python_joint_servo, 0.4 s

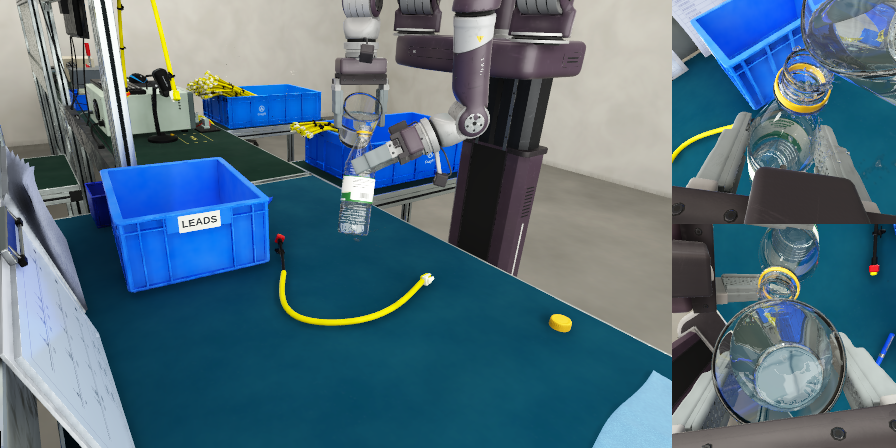R joints -33 58 -8 98 4 31 139, 446 71 247, 1 5 -100, 94 -34 -1, 81. L joints 13 54 46 90 -42 -70 -33, 490 141 172, 75 -48 -46, -65 -65 -38, 58. Torso joints 873. Camera 1021 817 425, -53 -75 -40, -83 56 3
right.servo_j([-0.575, 1.004, -0.146, 1.704, 0.073, 0.541, 2.434])
right.gripper.move(0.081)
left.servo_j([0.220, 0.946, 0.795, 1.573, -0.738, -1.225, -0.577])
left.gripper.move(0.058)
torso.move(0.873)

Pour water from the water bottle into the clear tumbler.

right.servo_j([-0.576, 1.001, -0.147, 1.705, 0.071, 0.544, 2.436])
right.gripper.move(0.071)
left.servo_j([0.220, 0.946, 0.796, 1.574, -0.737, -1.227, -0.580])
left.gripper.move(0.045)
